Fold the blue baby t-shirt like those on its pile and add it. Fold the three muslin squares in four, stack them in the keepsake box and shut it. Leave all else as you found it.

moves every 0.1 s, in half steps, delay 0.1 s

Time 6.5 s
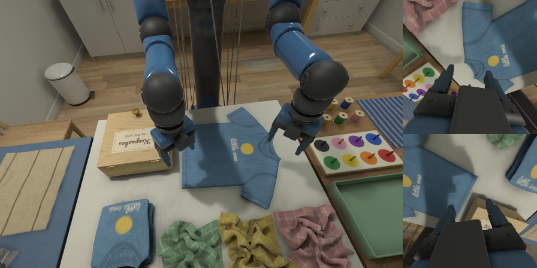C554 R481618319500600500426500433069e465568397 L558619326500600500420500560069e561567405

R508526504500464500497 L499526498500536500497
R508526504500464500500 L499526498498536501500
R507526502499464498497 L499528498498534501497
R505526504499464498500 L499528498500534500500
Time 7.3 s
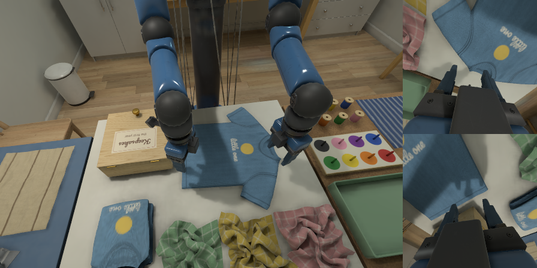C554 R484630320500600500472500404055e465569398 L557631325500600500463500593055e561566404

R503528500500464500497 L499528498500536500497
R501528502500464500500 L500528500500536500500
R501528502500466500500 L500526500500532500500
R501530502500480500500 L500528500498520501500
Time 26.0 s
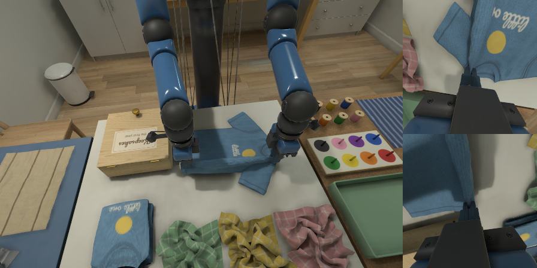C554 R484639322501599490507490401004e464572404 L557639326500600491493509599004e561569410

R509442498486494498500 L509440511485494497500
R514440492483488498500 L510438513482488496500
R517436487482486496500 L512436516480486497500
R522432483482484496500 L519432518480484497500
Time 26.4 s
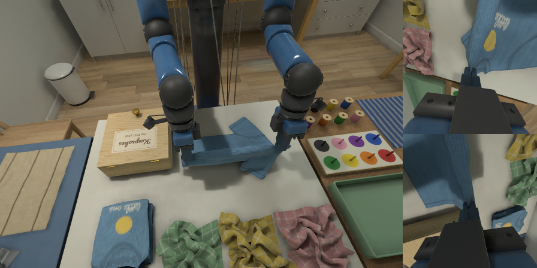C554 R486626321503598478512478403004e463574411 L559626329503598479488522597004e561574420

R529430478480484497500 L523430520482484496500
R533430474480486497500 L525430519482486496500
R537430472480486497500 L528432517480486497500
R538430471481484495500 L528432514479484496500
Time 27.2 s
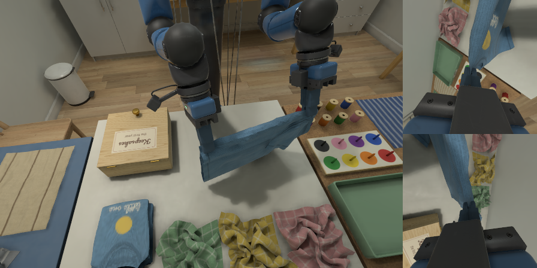C554 R503594309519587455533451419004e467573407 L571594336519587455467549581004e563578435

R570436457481478492500 L544436512483476491500
R568448458483478491500 L542448508484476492500
R567462459487478493500 L538464506488480494500
R565474460492480496500 L536474505494482495500
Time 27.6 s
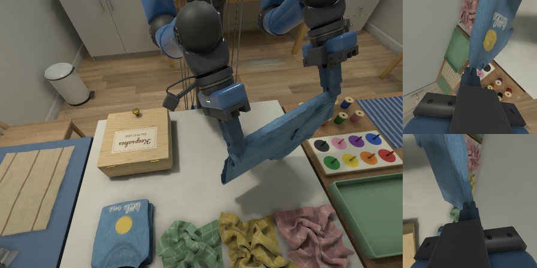C554 R519581300532579448542439433004e472568399 L581581339532579448458561567004e563578436

R565480460495484496500 L536480500495482496500
R566482462496484495500 L534484499495482496500
R563484464498482497500 L532486499498482497500
R557486466496482498500 L530486500498482497500
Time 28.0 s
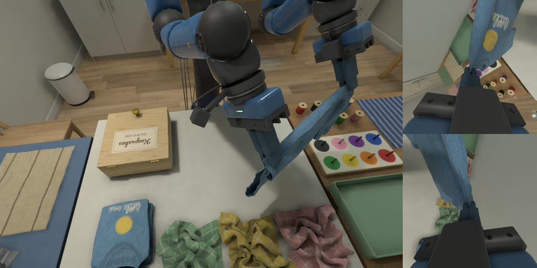C554 R533577291541577451549436441004e478562389 L588577339541577451451564559004e563578434

R549488472495482496500 L526488501495482496500
R537492479495484496500 L518492501495484496500
R519494488 L510494500
L503498500500496500500
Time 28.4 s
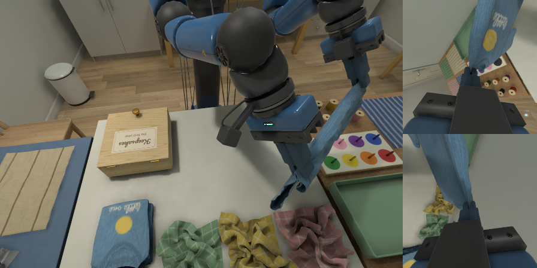C554 R543575285548575454554433449004e482555382 L593575339548574454446567551004e563577432

hold
hold
R498500501500498500500
hold
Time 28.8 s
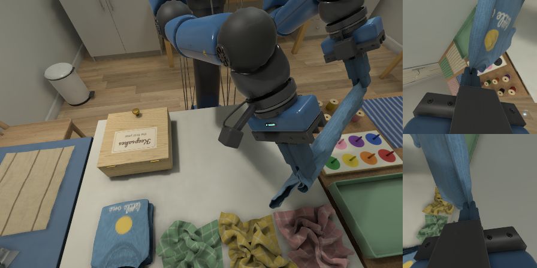C554 R543575285549574454554433449004e482554382 L593575339549575455445567551004e563577431

R500498500
hold
hold
hold
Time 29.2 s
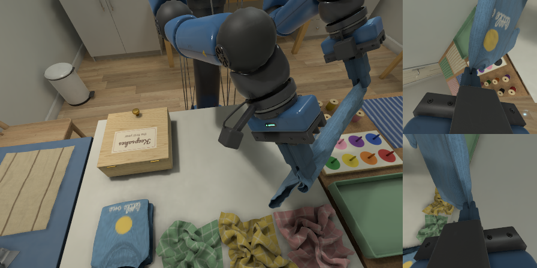C554 R543575285549574455555433449004e482554381 L593575339549575454445567551004e563577431

hold
hold
hold
hold
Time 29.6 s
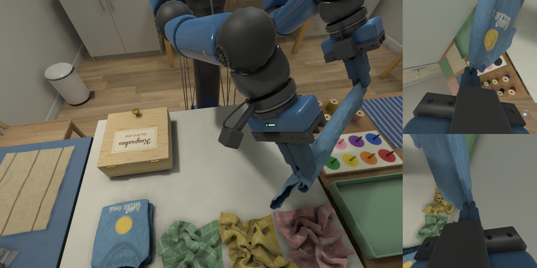C554 R543575285549574455555433449004e482554381 L593575339549575454445567551004e563577431

hold
hold
hold
hold
hold
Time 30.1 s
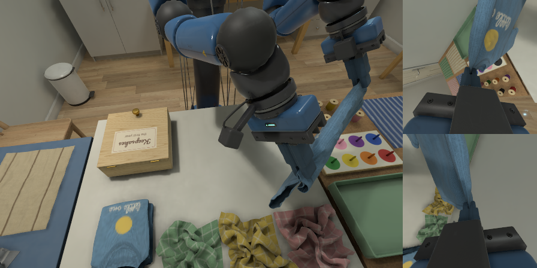C554 R543575285549574455555433449004e482554381 L593575339549575454445567551004e563577431

hold
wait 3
R498512504 L498510504
R496522505 L496522505501500502500
R496530508501500502500 L495530506
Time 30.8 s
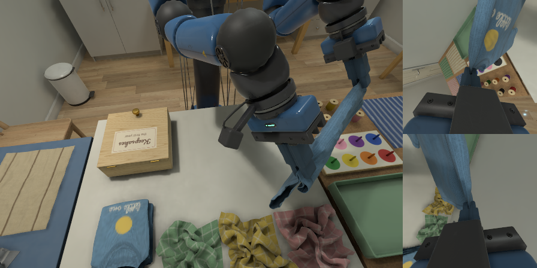C554 R543576285549575455555433449004e482554382 L593576339549575455445567551004e563577432

R494532509 L494532509501500502500
R493538513502500503500 L493536513501500502500
R488540517 L488540517502500503500
R483542521502500503500 L481544522502500503500
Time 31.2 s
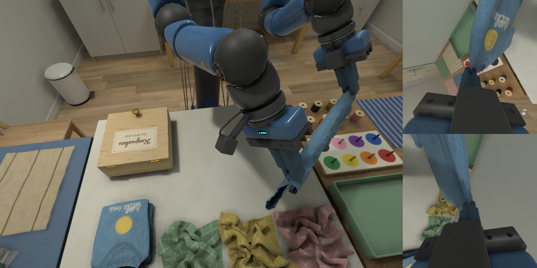C554 R542583287548576456555435448004e481557384 L592583341548576455445565552004e563578437

R477546525 L477546525502500503500
R472550529502500503500 L473550531
R468554534 L470554536502500503500
R465554537502500503500 L465554537502500503500
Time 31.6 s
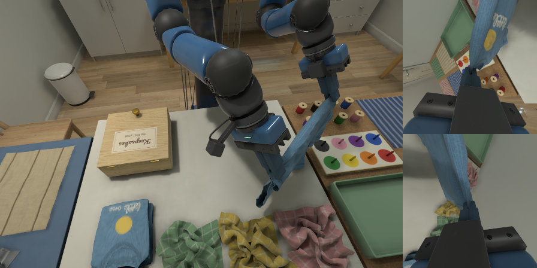C554 R537594293546578457557437447004e478562390 L587594346546578457443563553004e563579445

R462556539 L462556539502500503500
R459558542502498503500 L460558543502500503500
R458560544502498503500 L458560544502500503500
R458558544502500503500 L457558546502500503500
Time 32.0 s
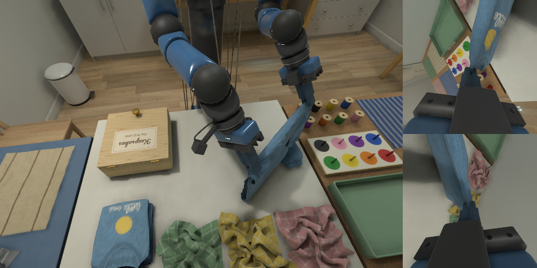C554 R529606301545579458558439446004e472569399 L579606355544579458442561554004e564579456

R457558546502500503500 L456558544502500503500
R457558546502500503500 L457558546502500503500
R456556544502500503500 L456556544504500505500
R456554541502500503500 L457554543
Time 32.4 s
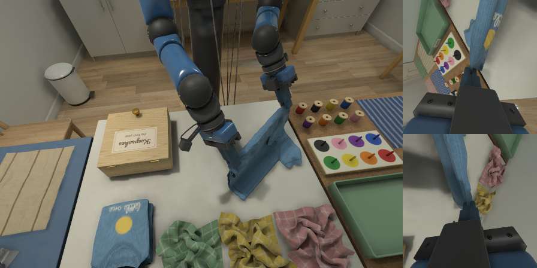C554 R519619311543581460559441445004e466574410 L569619365543581460441559555004e567578465

R459552542502500503500 L460552540502500503500
R462548539502500503500 L462548539502500503500
R464544535502500503500 L464544535504500505500
R467540533502500503500 L467540533
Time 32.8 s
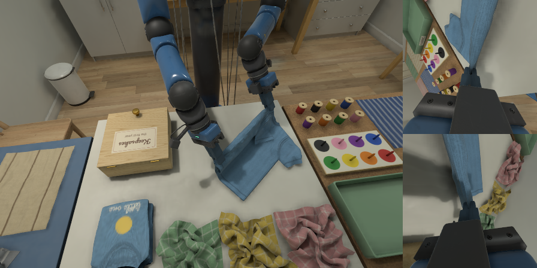C554 R510631320541583461560444444004e462577419 L560631374541582461440557556004e571577468

R470538530502500503500 L470536530502500503500
R472534526 L472532526502500503500
R475530524502498503500 L475530524502500503500
R477528523 L477528523502500503500
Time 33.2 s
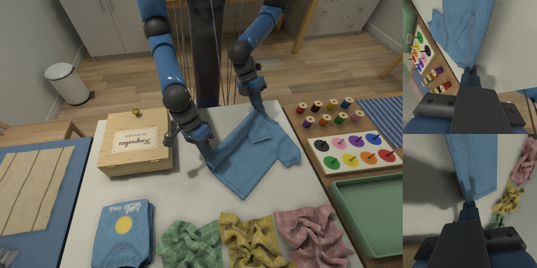C554 R503639326540584463561445443004e460578425 L553639380540584462439555557004e574577468

R476526521501500502500 L477528523
R479524521501500502500 L477524520502500503500
R482522519 L481520517
R484518515502500503500 L484518515502498503500
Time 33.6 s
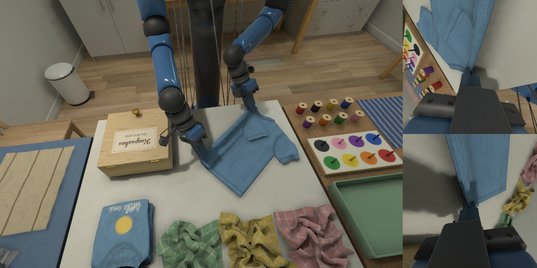C554 R498645331539585464562447442004e458579429 L548645385538585463438553558004e576577466

R487514513 L487514513
R492508506 L493508508501500502500
hold
hold
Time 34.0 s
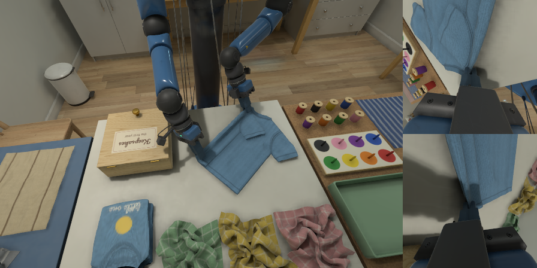C554 R495648334538586465563448442004e458579431 L546648387537586465437552558004e576577465

hold
hold
hold
R500500500500500500510 L500500500500500500510
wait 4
